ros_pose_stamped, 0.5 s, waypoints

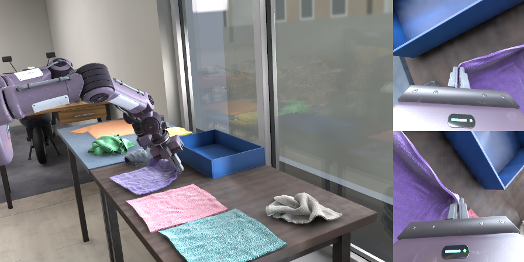R 677 -70 55, 42 0 -91, 74 -57 35, 3. L 677 123 55, 42 0 -91, -46 -86 -21, 4. Base. Camera 143 -1349 544, 42 87 -25, 89 -45 -8
right_pose: {position: {x: 0.6773, y: -0.0697, z: 0.0546}, orientation: {x: 0.865, y: 0.451, z: 0.191, w: 0.103}}
right_gripper: {position: 0.0028}
left_pose: {position: {x: 0.6772, y: 0.1233, z: 0.0545}, orientation: {x: -0.943, y: 0.255, z: -0.209, w: 0.056}}
left_gripper: {position: 0.0039}
base: {forward: 0.0000, left: 0.0000, turn_left: 0.000}

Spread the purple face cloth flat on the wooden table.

right_pose: {position: {x: 0.7039, y: -0.0701, z: 0.0275}, orientation: {x: 0.867, y: 0.451, z: 0.188, w: 0.098}}
right_gripper: {position: 0.0002}
left_pose: {position: {x: 0.7040, y: 0.1231, z: 0.0273}, orientation: {x: -0.944, y: 0.255, z: -0.205, w: 0.054}}
left_gripper: {position: 0.0000}
base: {forward: 0.0000, left: -0.0001, turn_left: 0.000}
